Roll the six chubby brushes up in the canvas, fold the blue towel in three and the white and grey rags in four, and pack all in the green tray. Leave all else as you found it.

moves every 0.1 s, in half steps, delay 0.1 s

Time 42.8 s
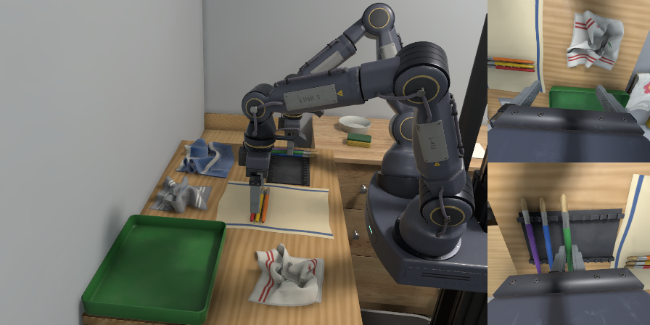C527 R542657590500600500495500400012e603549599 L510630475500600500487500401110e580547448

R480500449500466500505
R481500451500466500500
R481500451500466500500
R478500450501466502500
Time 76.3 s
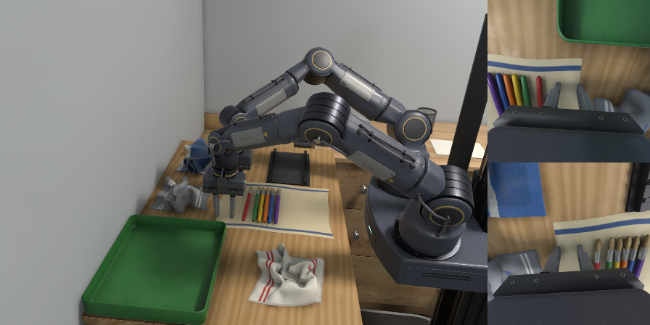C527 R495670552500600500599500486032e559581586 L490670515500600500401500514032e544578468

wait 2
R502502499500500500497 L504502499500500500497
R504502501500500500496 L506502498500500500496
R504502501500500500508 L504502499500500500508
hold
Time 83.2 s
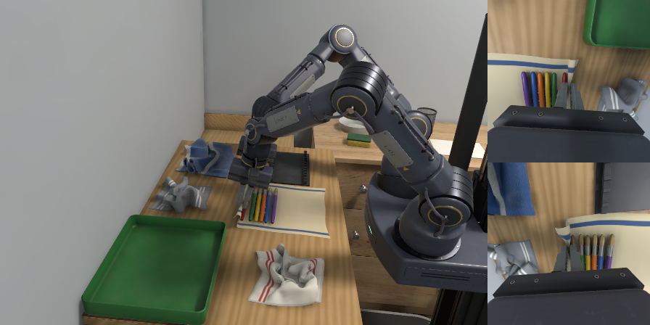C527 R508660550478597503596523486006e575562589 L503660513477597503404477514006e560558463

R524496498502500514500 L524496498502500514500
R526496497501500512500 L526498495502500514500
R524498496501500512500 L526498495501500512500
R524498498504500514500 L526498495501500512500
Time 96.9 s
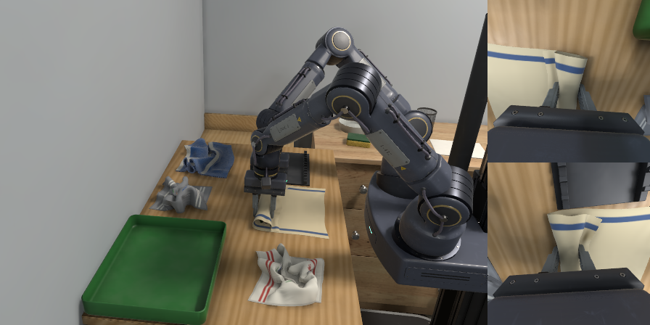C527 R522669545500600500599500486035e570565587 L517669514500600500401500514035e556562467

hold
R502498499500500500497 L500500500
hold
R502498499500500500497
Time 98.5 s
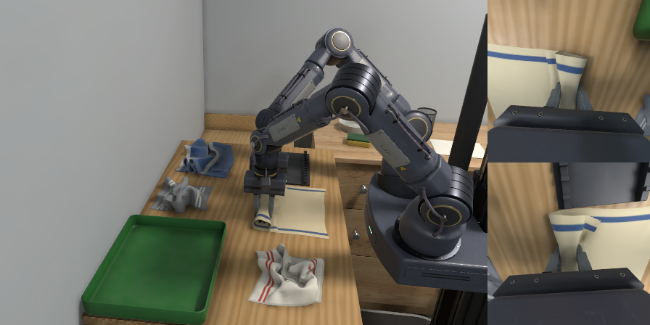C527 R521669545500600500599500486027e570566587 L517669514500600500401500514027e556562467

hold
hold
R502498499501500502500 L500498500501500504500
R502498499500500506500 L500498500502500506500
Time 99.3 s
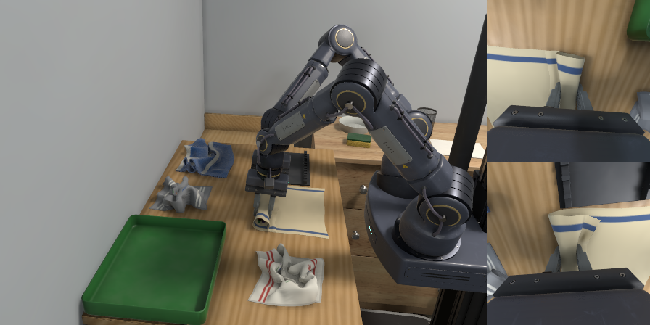C527 R521669544488599502598512486027e573562585 L516669514488599502402488514027e560559467

R498492499503500526500 L497492497503498526500
R498492499503500526500 L497492497503498526500
R498494499505500528500 L497494497503500528500
R498494499505500526500 L495494497503500528500
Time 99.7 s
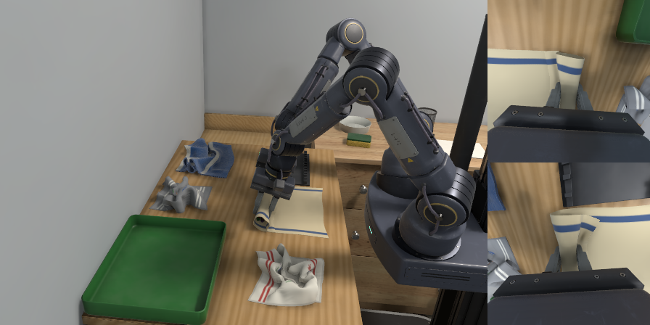C527 R520668544472596504595528486027e577558582 L515668514472596504405472514027e565555469

R498492499503498526500 L497494497503500526500
R498494499503498526500 L497492497503500526500
R499494498504500524500 L497494497502500524500
R499496498503500520500 L498494499504498522500
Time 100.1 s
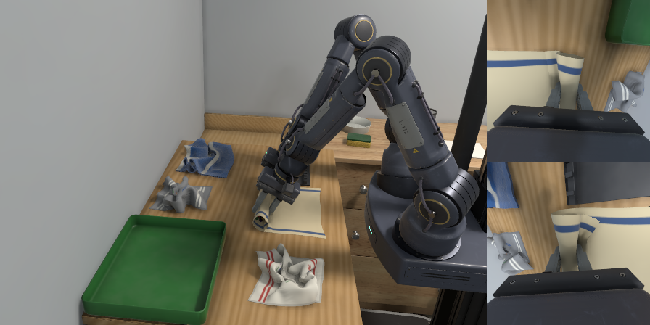C527 R519666543453588507587547488027e581552571 L514667513453588507413452513027e575549482

R500496500503500518500 L499496496503498518500e551500590
R500496500502500516500 L499494496500498515500e529504554
R499496498502500514500 L499496496501498512500e507502517
R498498499503500512500 L499498496501500512500e486502485
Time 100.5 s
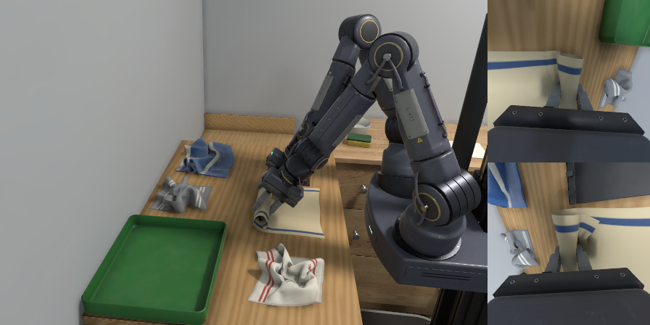C527 R518666543444582508582557488027e582552568 L514666513444583507418444512027e583549494

R500498500504500514500 L498498499502500514500
R498496501503500518500 L497496497503500520500
R498494499502500524500 L497494497504500524500
R498494499503500526500 L497492497505500526500
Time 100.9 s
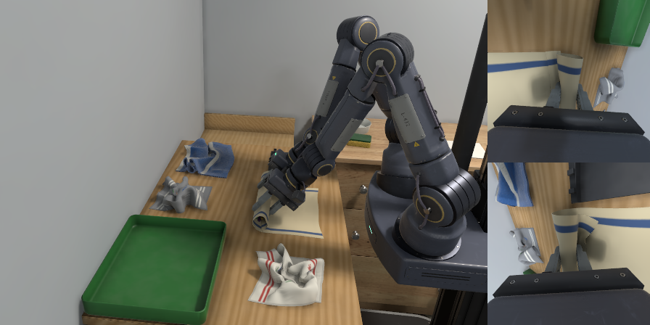C527 R518666543435576509575565489027e581552567 L513666513435575509425434511027e578550489

R498494499503500526500 L497494497503500526500
R498494499505500526500 L495494497503500528500
R498496499505500526500 L498496499503500526500e474524519
R497496497502500524500 L498496499504500524500
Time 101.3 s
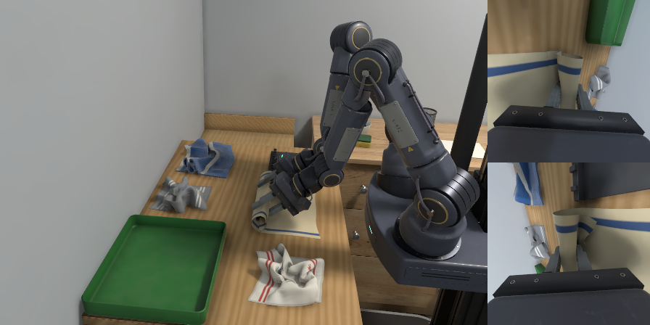C527 R517665542421560511559580492027e575557564 L512665512421560511441420508027e570554487

R499496498501500520500 L500494500503500520500
R499496498502500516500 L499496498502500516500
R501498498503500510500 L500498500501500510500
R502498499 L500498500
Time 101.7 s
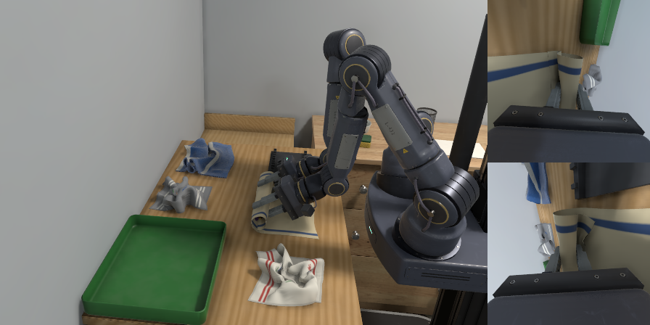C527 R516664542415551512550586493027e571561561 L512664512414550512450414507027e567558491

hold
hold
hold
R500498500500498500509
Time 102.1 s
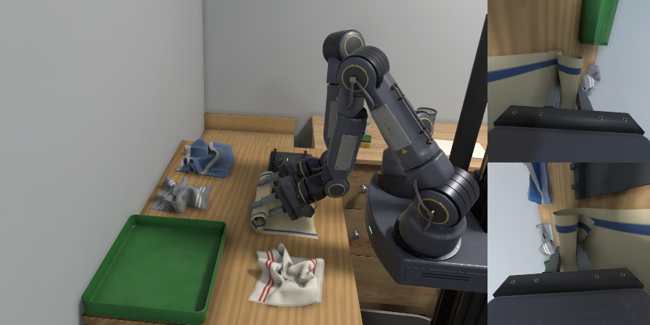C527 R516664542414550512550586493027e571561561 L512664512414550512450413507027e566558491

R500496500
R500496500
R500496500
R502494499
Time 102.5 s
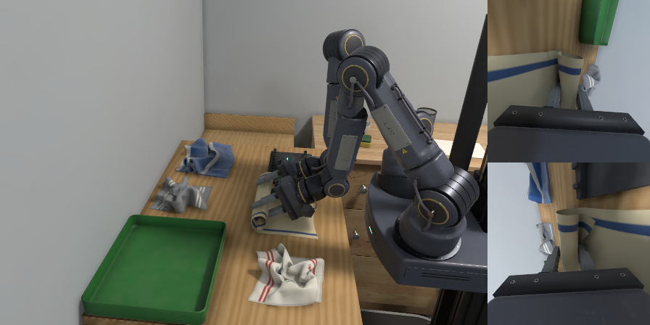C527 R516664542414550512550586493036e571561561 L511664512414550512450413507027e567558491

R508494500
R514492498
R518488497
R524486496
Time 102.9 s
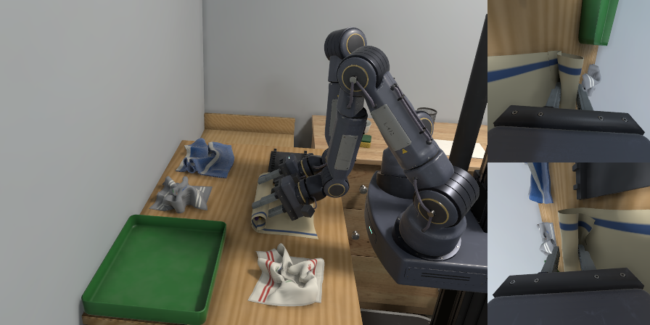C527 R518662542414550512550586493036e573559561 L511664512414550512450413507027e567558491

R528484497
R528484497
R528484497
R524486498e516488489
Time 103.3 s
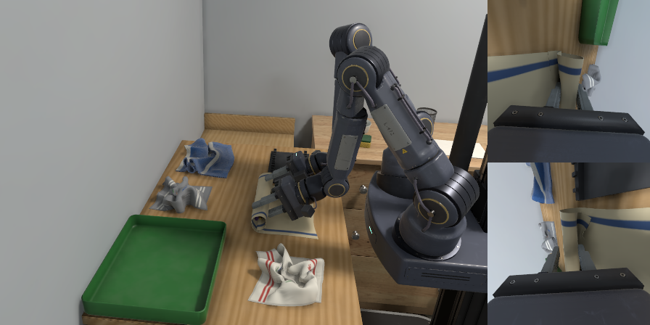C527 R523659541414550512550586493036e575557561 L511664512414550512450413507027e567558491

R522486496e516488489
R516490498e512492497
R510494499
hold
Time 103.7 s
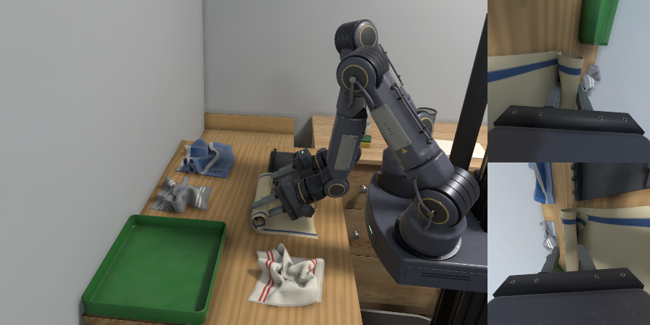C527 R527657541414550512550586493036e578554560 L511664512414550512450413507027e566558491

hold
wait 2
R502498499499500498521
R502496499498500492500
R500494500498502484500
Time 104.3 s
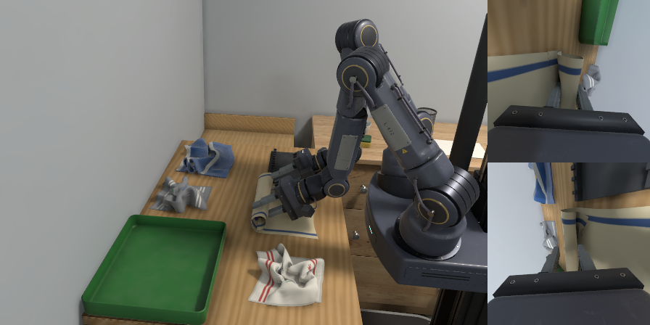C527 R527657541415551511550586493036e579554560 L511664512414550512450413507027e566558491

R498494501498502476500
R496494501498500469500
R497492503497500466500
R496490501494500464500
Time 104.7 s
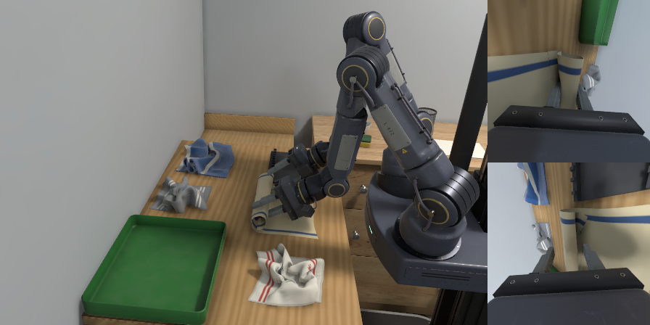C527 R526656541426566511566575491057e588548568 L511664512414550512450413507027e566558491

R496490499494500464500
R494492500495500466500
R492492500495500466500
R492494500496500464500
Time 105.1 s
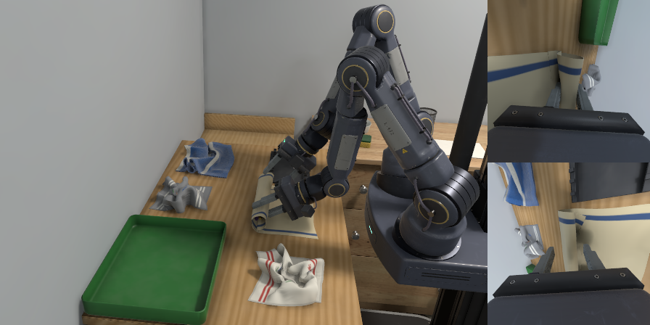C527 R525655541443581509581558488057e592546572 L511664512414550512450413507027e566558491

R492494500496498462500
R494496500496498462500
R494496502494500464500
R494498500494500464500
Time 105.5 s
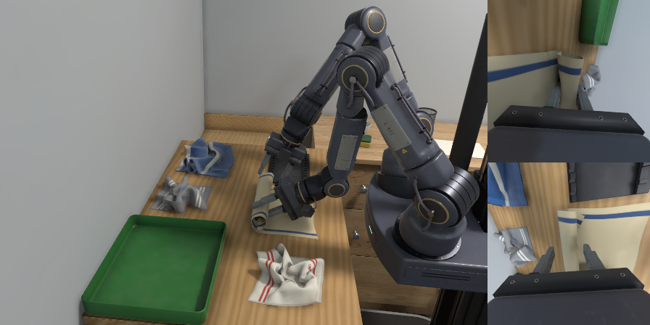C527 R522653542469595505594532487057e586551580 L511664512414550512450413507027e566558491

R492498500494500464500
R492498500496498464500
R492498500496498464500
R490498501494500464500
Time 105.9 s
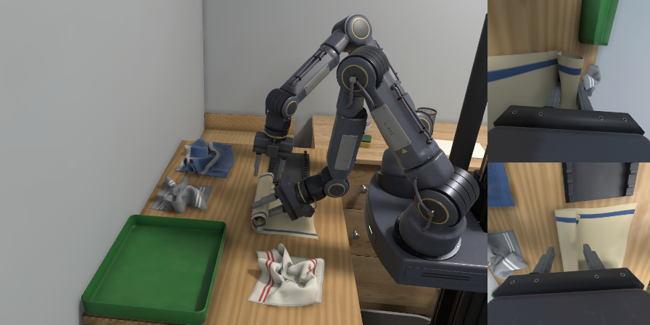C527 R520653542491600502599509486057e579556583 L511664512414550512450413507027e566558491

R490500501494500464500
R492500500494500464500
R492502500496500464500
R492502502496500464500
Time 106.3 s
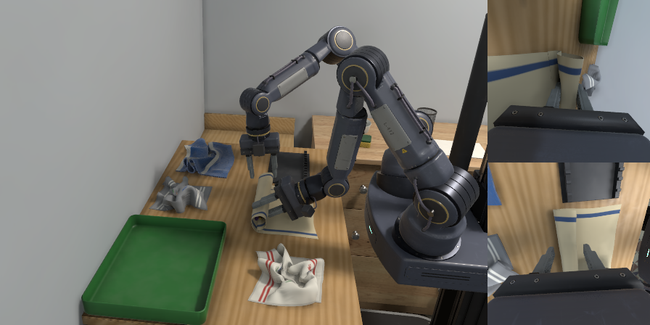C527 R518653542521598497597479487057e566568581 L511664512414550512450413507027e566558491

R492504502497500466500
R492504502497500466500
R496508499496500470500
R504514499497500480500
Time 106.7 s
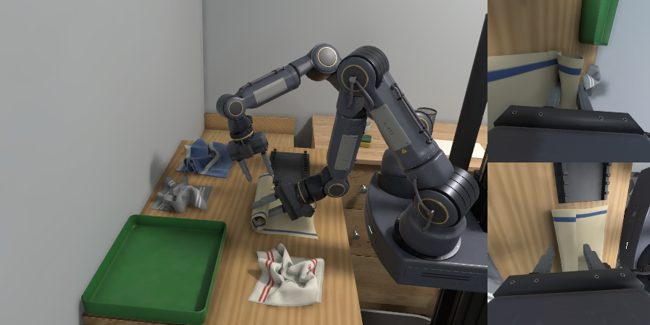C527 R515654542544589494589455488057e557580577 L511664512414550512450413507027e567558491

R512520499
R515522500
R516524498
R516524498
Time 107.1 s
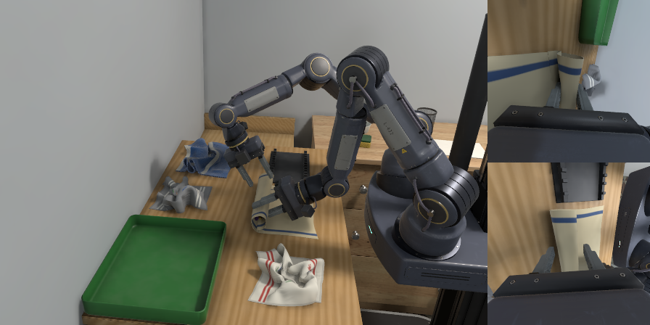C527 R517658542550586493586450488057e556583578 L512664512414550512450413507027e567558491

R516522498
R514520498
R512518499
R510514499
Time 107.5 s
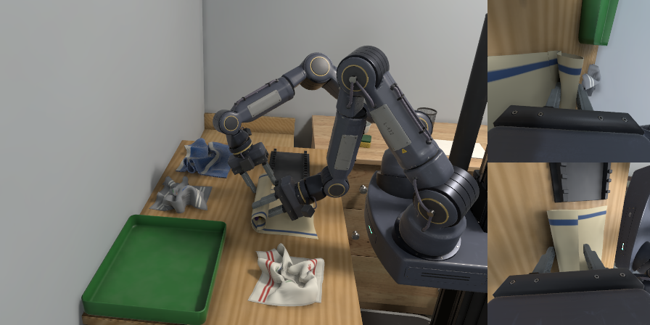C527 R520663542550587493586450488057e556583579 L511664512414550512450413507027e567558491

hold
R504502499
hold
hold
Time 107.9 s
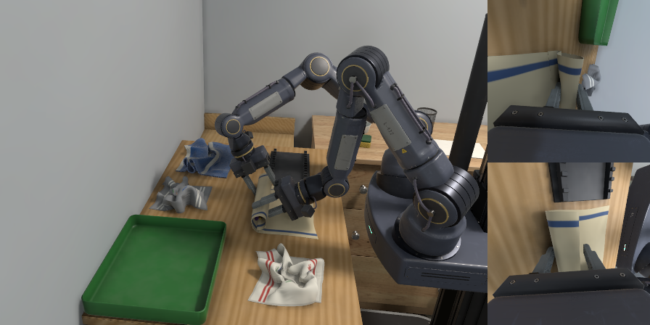C527 R521665542550587493586450488057e556583579 L511664512414550512450413507027e566558491

hold
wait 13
R502498499502500499497
hold
hold
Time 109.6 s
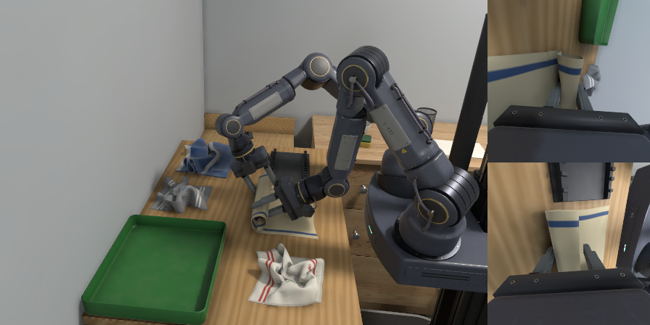C527 R521665542550586493586450488057e556583579 L511664512414550512450413507027e566558491

R502500499498500501497
hold
R502498499500500500497
hold
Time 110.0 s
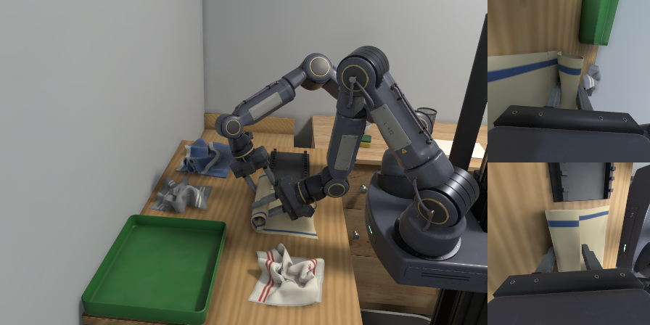C527 R521665542550586493586450488048e556583579 L511664512414550512450413507027e566558491

R502498499501500502497
hold
R502498499500500500497
hold
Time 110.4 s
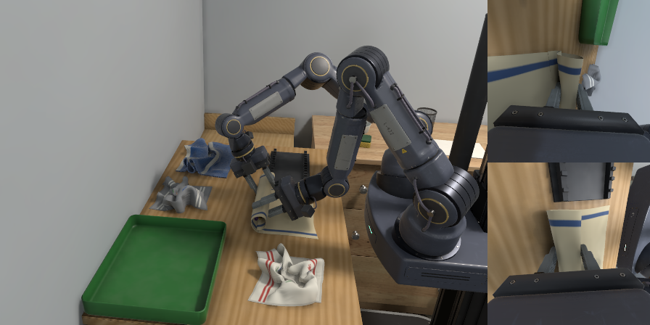C527 R521665542549587493586450488042e556583579 L512664512414550512450413507027e566558491

R502500499500500500497
hold
R502498499500500500497
hold
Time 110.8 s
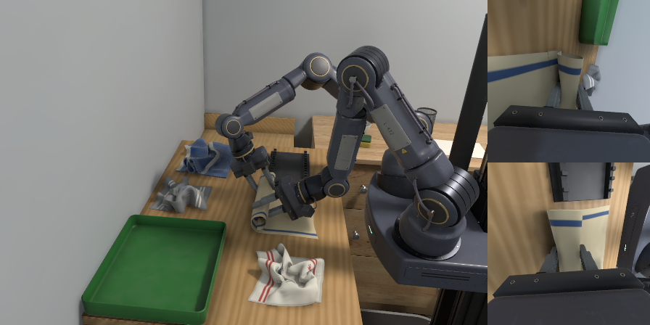C527 R521665542549587493586450488040e556583579 L512664512414550512450413507027e567558491

R502498499500500500497
hold
R502500499
hold
R502502499
hold
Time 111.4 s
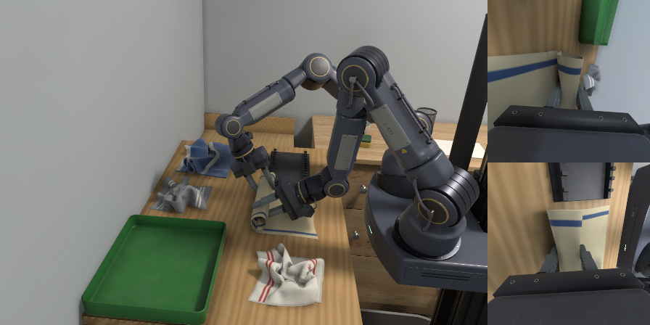C527 R521665542550587493586450488040e556583579 L512664512414550512450413507027e567558491

R502502499
L502498499
hold
hold
L502496499502500499510
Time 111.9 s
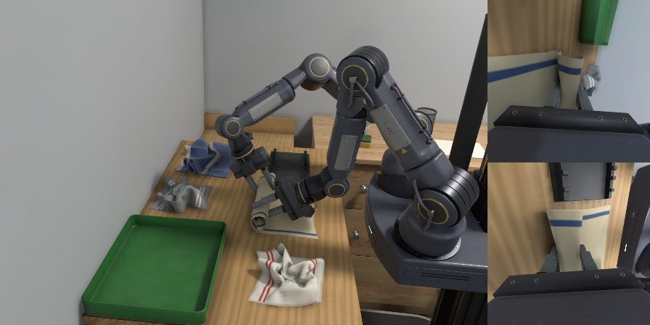C527 R521665542550587493586450488040e555583579 L512664512414550512451413508027e566558491

L500496500500500500509
L500494500
L500494500
R502500499500500500497 L504494499
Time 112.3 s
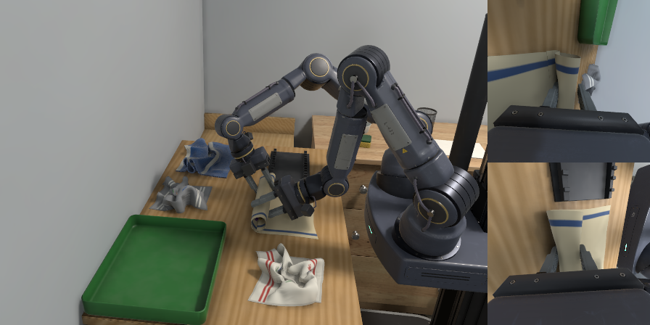C527 R521665542550587493586450488040e555583579 L511664512414550512451413508036e567558491

L508496498
L514492498
L520488497
L524486498
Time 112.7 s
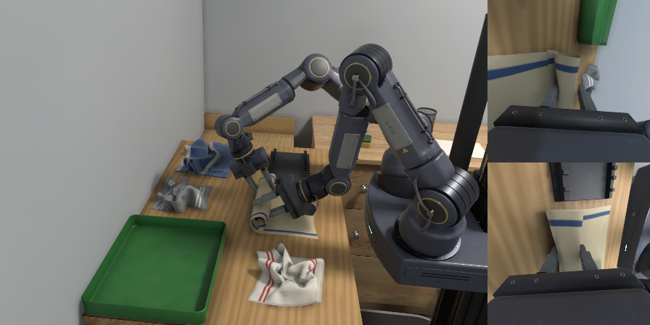C527 R521666542550587493586450488040e555583579 L514662512414550512450413508036e569556490

L528484497
L528484497
L530484496e521486501
L526486497e519488501
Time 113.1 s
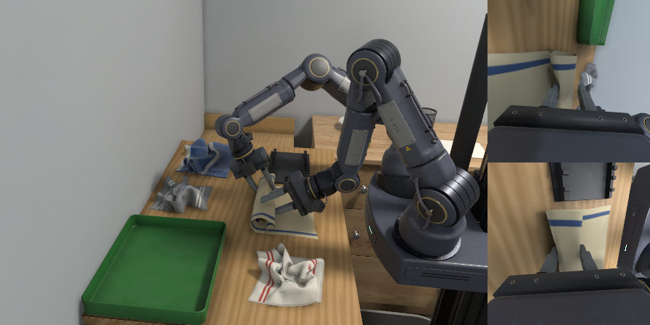C527 R521666542550587493586450488040e555583579 L519659511414550512450414508036e572553489

L522488496e516490498
L516492498
L510492499
hold
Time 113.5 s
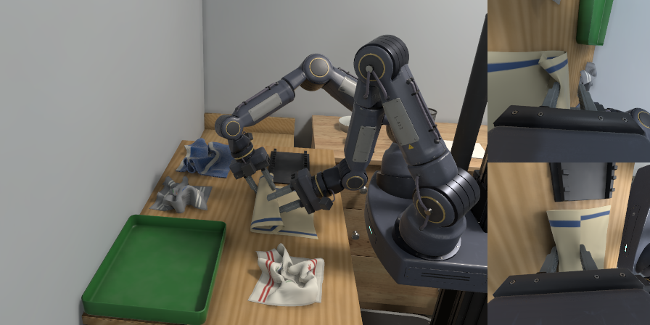C527 R521666542550587493586450488040e555583579 L522658511414550512450413508036e575551489

L504498499
hold
hold
hold
R502498499501500504500 L500498500501500498514
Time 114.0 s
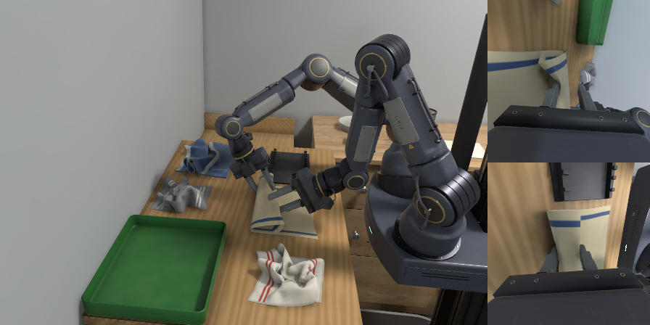C527 R521666542550587493586450488040e555583579 L523657510414550512450413508036e575551488

R502498499502500508500 L500498500500500494500
R500498500502500514500 L500496500499500488500
R498498501501500518500 L498494499497500482500
R498498501502500524500 L496492499495500474500
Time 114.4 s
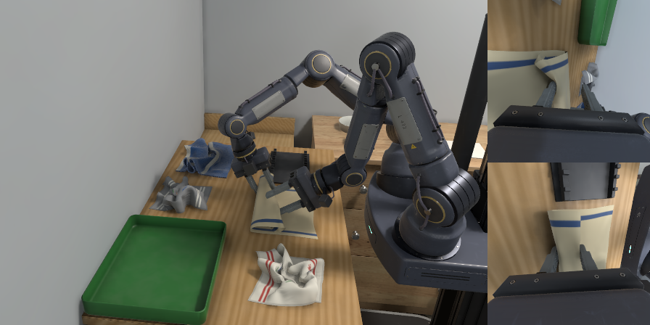C527 R520666542543590494589456488040e557581579 L522657511418556512445417508050e577549486

R498498501503500528500 L496490499496498470500
R498498501505500532500 L498488501496500470500
R498498501504500530497 L498490501496500470500
R498498501503500528497 L496492501497500472500
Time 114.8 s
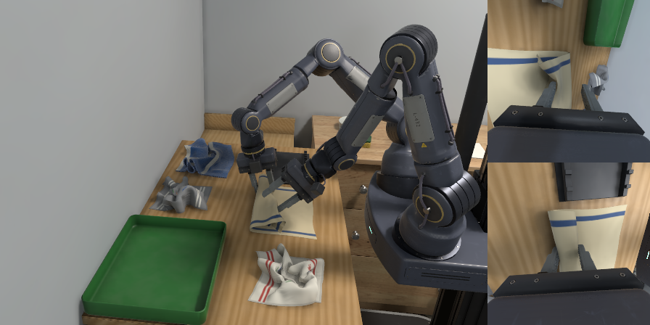C527 R520666542522598497597478487037e564571581 L521655510433574509427432511050e586543478

R498498501502500524500 L496492501498500476500
R498498501502500524497 L494492502498500478500
R498496501503500526500 L492494502498500476500
R498496501503500528497 L492496500497500472500
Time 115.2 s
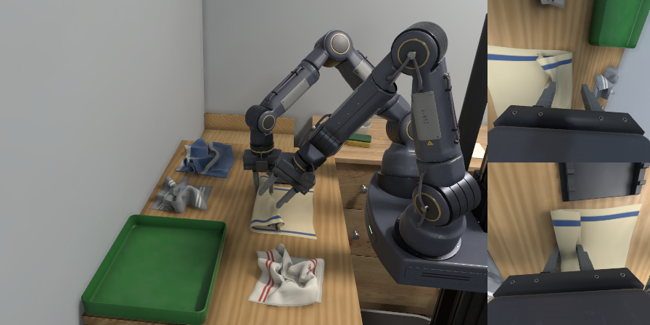C527 R519666542506600499599494486031e568566581 L519654511444583508418444511050e589542478

R498498501504500530500 L495496497495500468500
R496498499505500532497 L496494499495500468500
R496496501505500532500 L496494501495502468500
R498496501504500530497 L495494504496502470500
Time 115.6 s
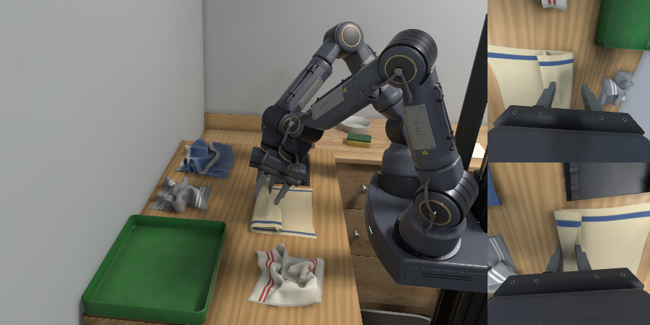C527 R518665542482598502597518487025e576558578 L517653511466594505407466513050e578546466

R498496501504500530500 L492494502496500470500
R498496501504500530497 L492496502496500470500
R496496501504500530500 L492498500495500468500
R498496501504500530500 L492498500495500468500
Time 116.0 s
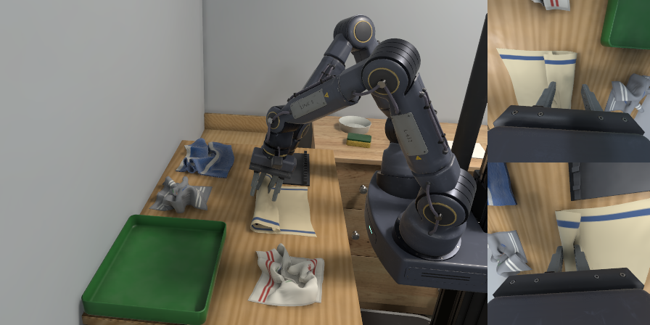C527 R517665542464593505592537487021e580554573 L516652512485599502402485514050e572549464

R498496501504502522500 L494498502499500480500
L498498501500500492500
hold
hold
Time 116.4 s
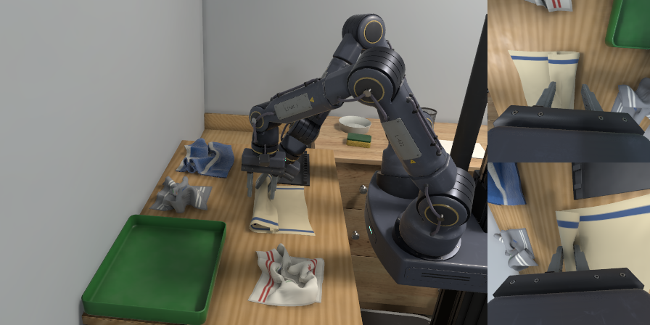C527 R517664542453588507587548488020e584550564 L514652512498600501401498514050e566554465

hold
hold
hold
hold
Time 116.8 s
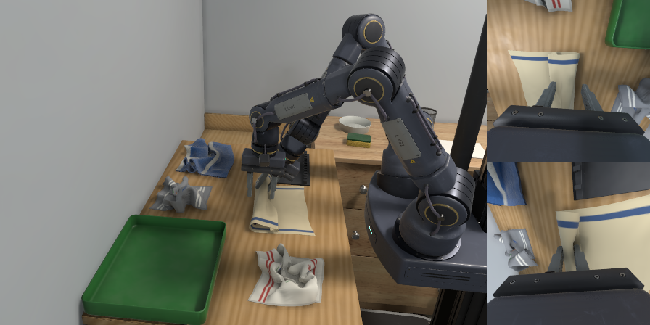C527 R517664542453588507587548488020e584550564 L514652512497600500401497514050e566554465

hold
hold
hold
hold
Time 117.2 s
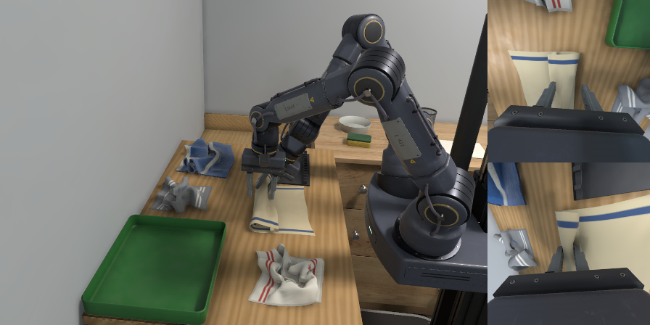C527 R517664542453588507587548488020e584550564 L514652512497600500401497514050e566554465

hold
hold
hold
hold
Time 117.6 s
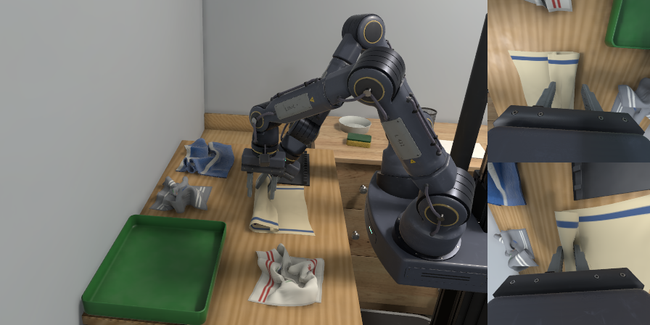C527 R517664542453588507587548488020e584550564 L514652512497600500401497514050e566554465

hold
hold
hold
hold
